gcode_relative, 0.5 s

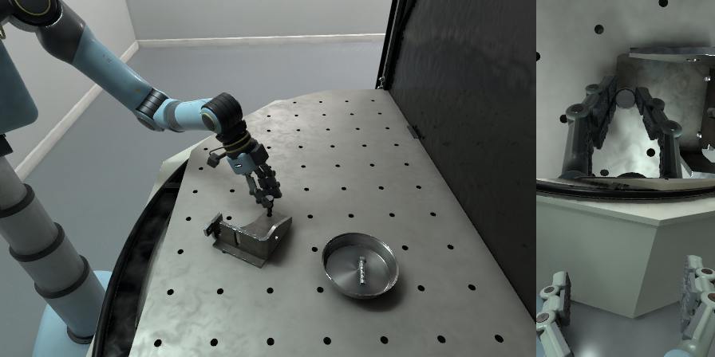R 457 -340 931, 48 81 -34, 88 -47 10, 104. L 552 440 963, 42 16 -89, 35 -94 0, 21. Camera 956 48 1500, -55 53 -64, 71 71 -2

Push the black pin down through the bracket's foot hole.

T2 G91 G1 X0.7 Y-0.3 Z-0.8 A0.0 B0.0 C0.0 S0.2
